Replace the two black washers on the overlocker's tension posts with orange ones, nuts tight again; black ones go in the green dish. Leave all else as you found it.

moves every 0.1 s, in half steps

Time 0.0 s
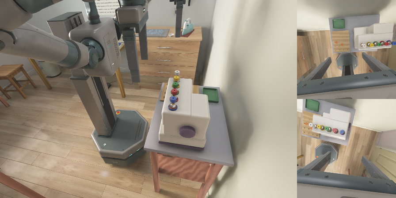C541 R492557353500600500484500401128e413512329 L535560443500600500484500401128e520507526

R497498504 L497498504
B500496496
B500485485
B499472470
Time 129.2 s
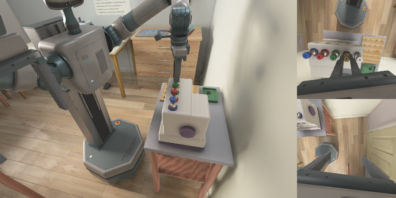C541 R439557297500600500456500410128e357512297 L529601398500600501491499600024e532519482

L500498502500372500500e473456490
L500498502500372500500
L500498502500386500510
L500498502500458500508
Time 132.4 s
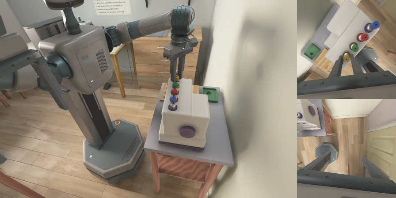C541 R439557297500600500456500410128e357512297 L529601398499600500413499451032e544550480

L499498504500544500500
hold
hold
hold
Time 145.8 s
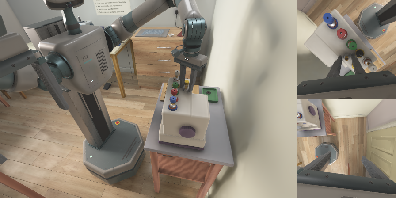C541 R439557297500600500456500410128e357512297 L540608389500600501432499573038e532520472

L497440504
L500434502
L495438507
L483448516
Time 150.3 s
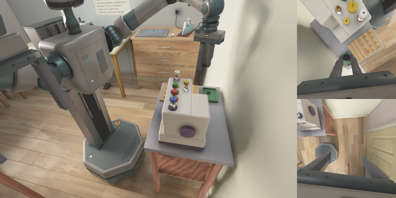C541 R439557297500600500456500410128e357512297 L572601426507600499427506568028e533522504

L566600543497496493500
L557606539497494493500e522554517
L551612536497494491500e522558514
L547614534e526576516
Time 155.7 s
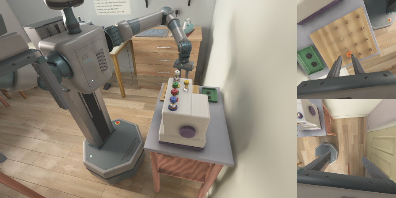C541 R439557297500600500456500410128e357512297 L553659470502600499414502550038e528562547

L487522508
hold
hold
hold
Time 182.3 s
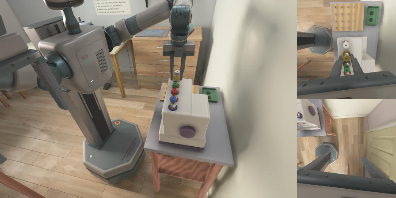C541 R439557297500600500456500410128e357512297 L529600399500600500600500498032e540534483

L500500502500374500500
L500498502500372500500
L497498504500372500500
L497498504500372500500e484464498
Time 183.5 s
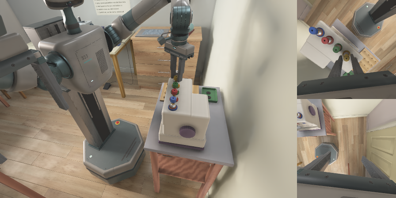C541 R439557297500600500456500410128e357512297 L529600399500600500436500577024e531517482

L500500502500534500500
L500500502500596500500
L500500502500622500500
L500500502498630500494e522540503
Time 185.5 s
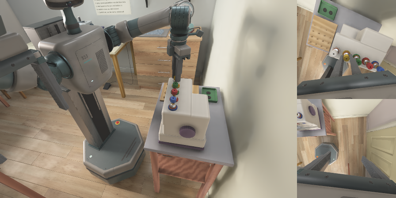C541 R439557297500600500456500410128e357512297 L529600398500600500528500404024e543544482

L501500504502630500500e505524491
L501500504500630500500
L501500504500628500500
L502500502500628500500
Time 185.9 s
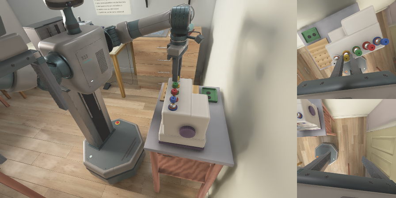C541 R439557297500600500456500410128e357512297 L529600399500600500444500417024e544549481

L500500502500628500500e504522488
L500500502500628500500
L500500502500624500500
L500500502500590500500
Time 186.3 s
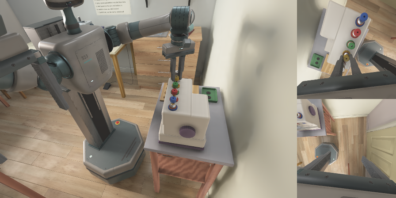C541 R439557297500600500456500410128e357512297 L529601399500600500402500478024e545553480

L500500502500548500500
hold
hold
hold
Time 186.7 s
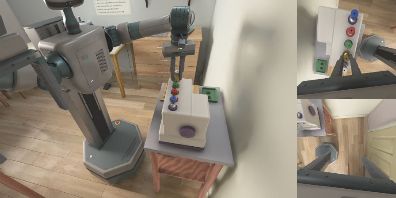C541 R439557297500600500456500410128e357512297 L529601399500600500400500491024e545554479

L500500502500458500510e493464505
L500500502500414500508
L499498504500382498500e490450511
L497496504500372500500
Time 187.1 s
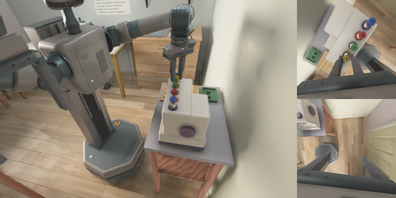C541 R439557297500600500456500410128e357512297 L529601398500600500417500445032e544548481

L499496504500372500500
L500498502500372500500
L499498504500372500500e491470505
L500498502500372500500
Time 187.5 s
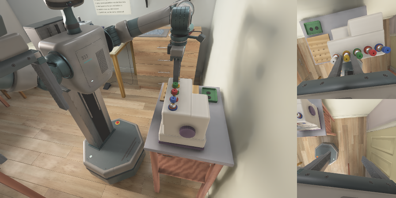C541 R439558297500600500456500410128e357512297 L529601398500600501480500402032e543543482

L499498504498370500500
L498498502498370500500
L497498504500372500500e491472503
L500498502500372500500
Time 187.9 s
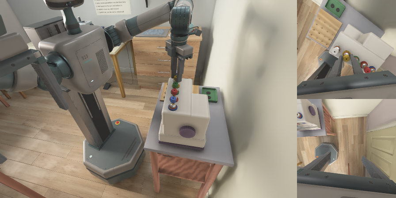C541 R439557297500600500456500410128e357512297 L529601399500600500555500416032e541538483

L500498502500374500500e494482501
L500498502498376500500
L499498504500376500500
L499498504500374500500
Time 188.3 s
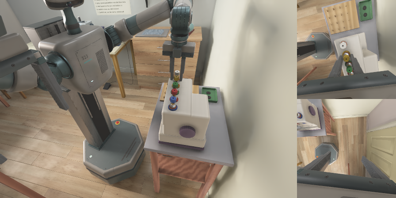C541 R439557297500600500456500410128e357512297 L529601399500600500597500477032e540534483

L498498502500372500500
L498498502500370500500e486466500
L498498502500370500500
L499498504500372498500
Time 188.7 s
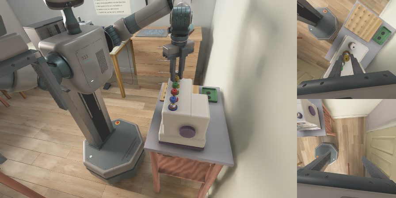C541 R439557297500600500456500410128e357512297 L529601398499600500585500553032e537528483

L499498504500372498500
L499498504500372498500e480460497
L500498502498372500500
L498498502498372500500
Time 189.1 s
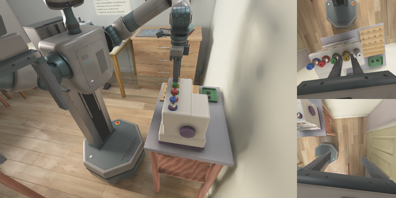C541 R439557297500600500456500410128e357512297 L529601398500600500523500597032e534522483

L499498504500372500500
L499498504500372500500e474458488
L500498502500372500500
L498498502500380500487
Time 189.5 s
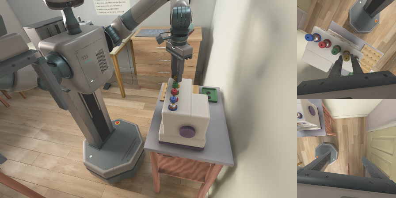C541 R439557297500600500456500410128e357512297 L529601398500600500448500586032e529514482

L498498502500448500500
L499498504500532500500
L500498502500596500500
L499498504500622500500
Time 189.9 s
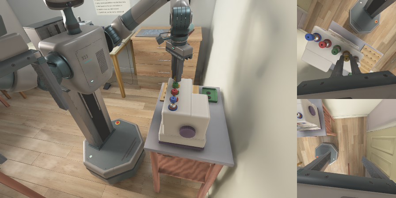C541 R439557297500600500456500410128e357512297 L529601399500600500464500593024e530515482

L500498502500628500500e525542506
L499498504500628500500
L500498502500628500500
L500498502500628500500
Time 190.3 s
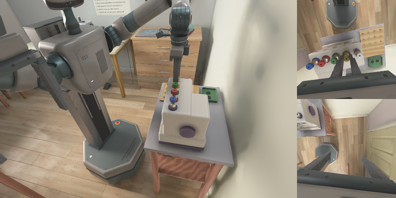C541 R439557297500600500456500410128e357512297 L529601398500600500540500592024e534522483

L499498504500630500500e520538501
L499498504500630500500
L499498504500628500500
L499498504500628500500
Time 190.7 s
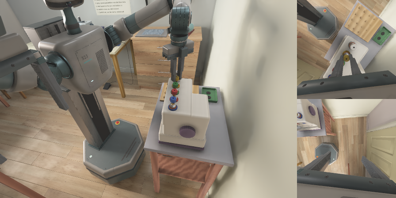C541 R439557296500600500456500410128e357512297 L529601398500600500593500537024e537529483

L499498504500628500500e515534496
L499498504500628500500
L499498504500628500500
L499498504500630500500
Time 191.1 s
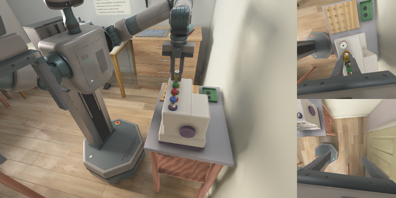C541 R439557296500600500456500410128e357512297 L529601398500600500592500461024e540535483

L499498504500630500500e509530493
L499498504500628500500
L499498504500628500500
L499498504500628500500
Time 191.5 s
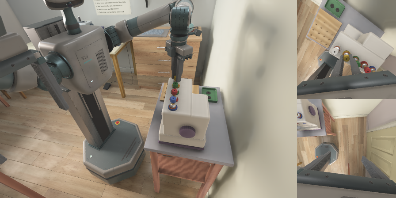C541 R439557297500600500456500410128e357512297 L529601398500600500537500407024e542540483

L499498504500630500500e507526491
L499498504500630500500
L499498504500628500500
L499498504500628500500
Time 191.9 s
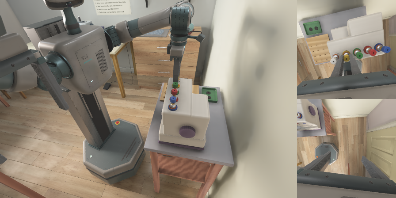C541 R439557297500600500456500410128e357512297 L529601398500600500461500408024e543545482

L499498504500628500500e505524491
L499498504500628500500
L499498504500628500500
L499498504500624500500
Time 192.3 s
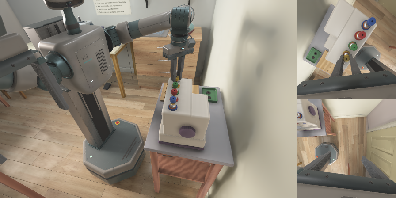C541 R439557297500600500456500410128e357512297 L529601399500600500408500462024e544550481

L499498504500590500500
L499498504500548500500
hold
hold
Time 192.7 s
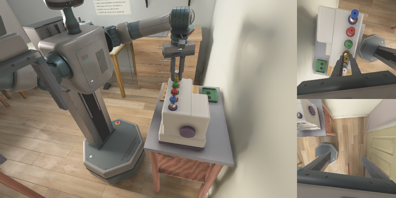C541 R439557297500600500456500410128e357512297 L529601399500600500400500491024e545552480

hold
L499498504500456500510e498488502
L499498504500414500508
L500498502500382500500
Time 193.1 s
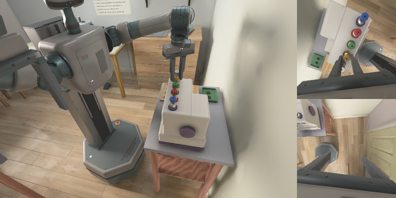C541 R439557297500600500456500410128e357512297 L529601399500600500408500462032e544551481

L498498502500374500500e494474501
L498498502500372500500
L498498502500372500500
L500498502500370500500
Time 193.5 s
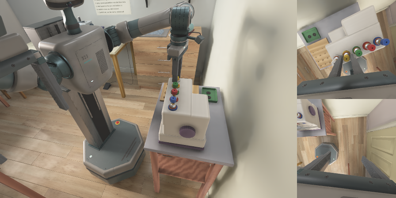C541 R439557297500600500456500410128e357512297 L529601398500600500461500408032e543546481

L499498504500370500500e493474503
L499498504500372500500
L499498504500372500500
L500498502500372500500e491470505
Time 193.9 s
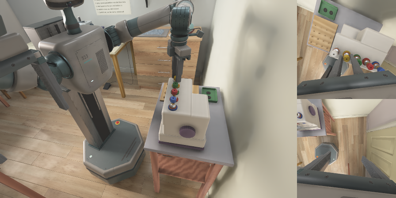C541 R439557297500600500456500410128e357512297 L529601399500600501537501407032e542542482

L500498502498370500500
L498498502498372500500
L497498504498372500500
L499498504500372500500e490472500
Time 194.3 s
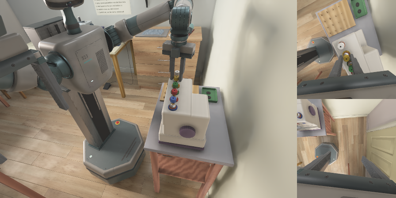C541 R439557297500600500456500410128e357512297 L529601399500600500592500461032e540536483

L499498504500370500500
L500498502500372500500
L498498502500372500500e484464498
L498498502500372500500
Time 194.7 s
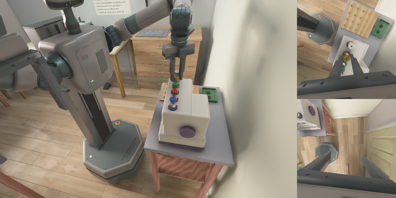C541 R439557297500600500456500410128e357512297 L529601399500600500596500527032e538531483

L500496502500370500500
L500498502500372500500
L499498504500372498500
L499498504500372498500e479458493
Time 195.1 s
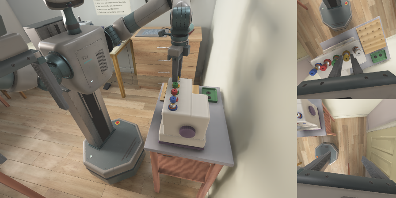C541 R439557297500600500456500410128e357512297 L529601399500600500540500592032e535524483

L497498504500372500500
L499498504500372500500
L500498502500370500500
L500498502500370500500
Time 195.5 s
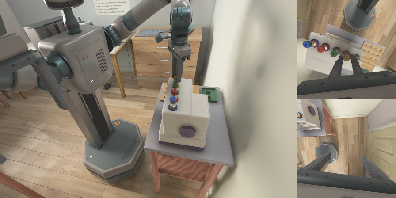C541 R439557297500600500456500410128e357512297 L529601399500600500464500593032e531517482

L498498502500386500488e474460488
L499498504500458500500
L499498504500542498500
L499498504500600500500
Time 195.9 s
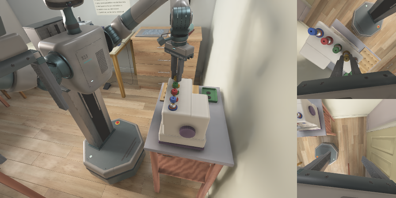C541 R439557297500600500456500410128e357512297 L529601399500600500442499582024e529514481

L500498502498622500500
L500498502498628500495
L500498502498628500500e524542504
L500498502498628500500
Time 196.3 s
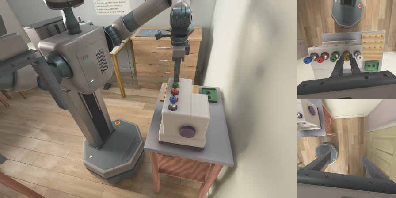C541 R439557297500600500456500410128e357512297 L529601398500600500524500597024e534521483

L500498502498628500500
L499498504498628500500
L499498504498628500500e518538501
L499498504500630500500
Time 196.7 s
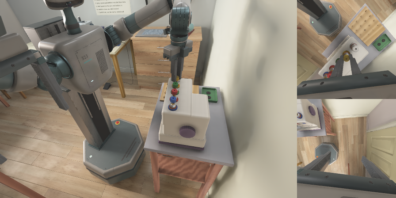C541 R439557296500600500456500410128e357512297 L529601398500600500585500552024e537528483

L499498504500630502500
L499498504500630502500
L499498504500628502500e513534496
L499498504500628502500
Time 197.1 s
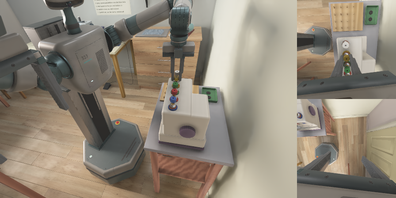C541 R439557297500600500456500410128e357512297 L529601398500600500597500477024e540534483

L499498504500628502500
L499498504500628502500
L499498504500628502500e509530493
L499498504500628500500
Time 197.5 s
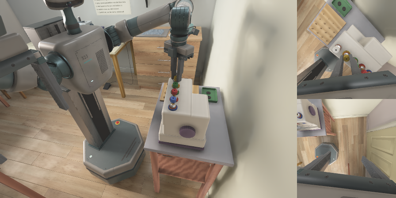C541 R439557297500600500456500410128e357512297 L529601398500600500561500421024e542540483

L499498504502628500500
L499498504502630500500
L499498504502630500500e507526491
L499498504502628500500
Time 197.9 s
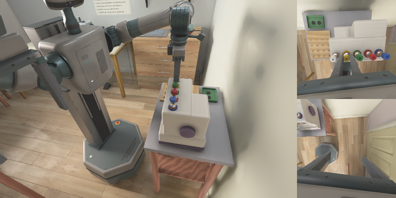C541 R439557297500600500456500410128e357512297 L529601398500600500478500403024e543545482

L499498504502628500500
L499498504500628500500
L499498504500630500500e504522488
L499498504500630498500
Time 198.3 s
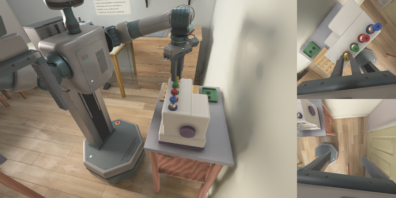C541 R439558297500600500456500410128e357512297 L529601399500600500415499447024e544549481

L499498504500622498500
L499498504500584498500
L499498504500544498500
hold
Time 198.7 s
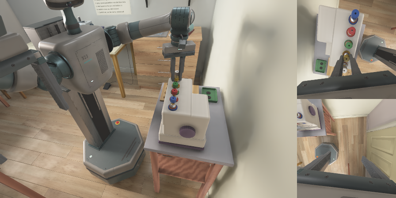C541 R439557297500600500456500410128e357512297 L529601399500600500400500491024e545552480

hold
hold
L499498504500456498510
L499498504500412498508e496480501
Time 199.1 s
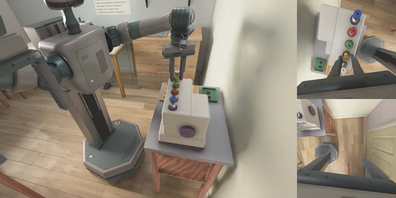C541 R439557297500600500456500410128e357512297 L529601399500600500402500478034e545552480

L500498502500382500500
L500498502500374500500
L500498502500372500500
L498498502500372500500e494472501
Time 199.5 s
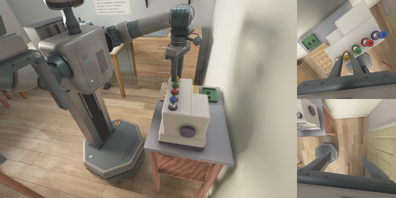C541 R439557297500600500456500410128e357512297 L529601399500600501444500417032e544548481

L500498502500372500500
L500496502498372500500
L499498504498372500500
L497498504500372500500e491470505
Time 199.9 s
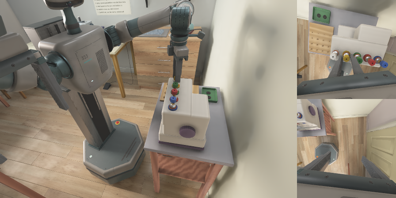C541 R439557297500600500456500410128e357512297 L529601398500600500519500402032e543543482

L497498504500370500500
L500498502500370500500
L500498502500372500500
L500498502498372500500
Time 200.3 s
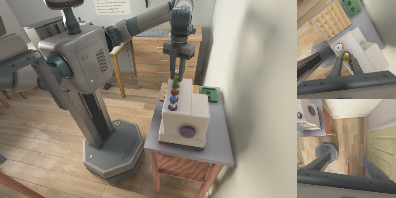C541 R439557297500600500456500410128e357512297 L529601398500600500583500444032e541538482

L499498504498372500500e490470502
L497498504500372500500
L497498504500372500500
L498498502500372500500e486466498
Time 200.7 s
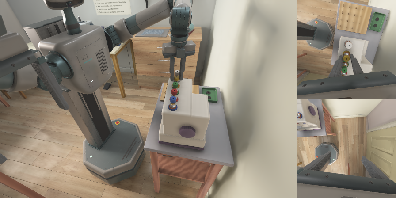C541 R439557297500600500456500410128e357512297 L529601399500600500598500518032e539533483

L500498502500370500500
L500498502500370500500
L499498504500372498500
L499498504500372498500e480462497
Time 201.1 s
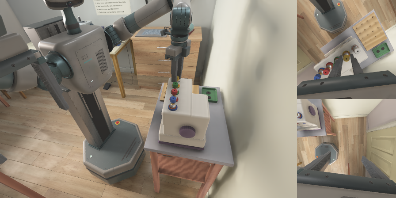C541 R439557297500600500456500410128e357512297 L529601399500600500557500582032e536526483

L500498502500372498500
L498498502498372500500
L500498502498372500500
L499498504500372500500e477458492
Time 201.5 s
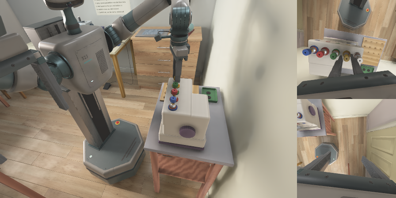C541 R439557297500600500456500410128e357512297 L529601398500600500483500598032e533520483

L499498504500370500500
L497496504500378500500
L497498504500414500500
L499498504
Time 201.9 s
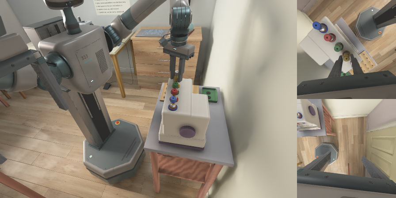C541 R439557296500600500456500410128e357512297 L529601399500600500427500568032e528512481

L500500502500486500500
L500500502
hold
L500498502500508500484
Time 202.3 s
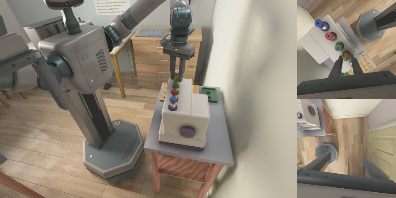C541 R439557297500600500456500410128e357512297 L529601399500600500425500566027e528512481

L497498504500546500500
L500498502500590500500
L500498502500622500500
L500498502498634500492e525544506
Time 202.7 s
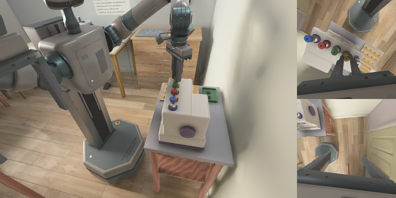C541 R439557297500600500456500410128e357512297 L529601399500600500469500595023e531517482

L500498502500636500500
L499498504500636500500
L499498504500636500500
L499498504500636500500
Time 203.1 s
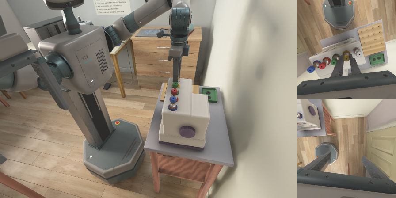C541 R439557296500600500456500410128e357512297 L529601398500600500549500587023e535524483

L499498504500636500500e520540501
L499498504500636500500
L499498504500638500500
L499498504500638500500e515536496
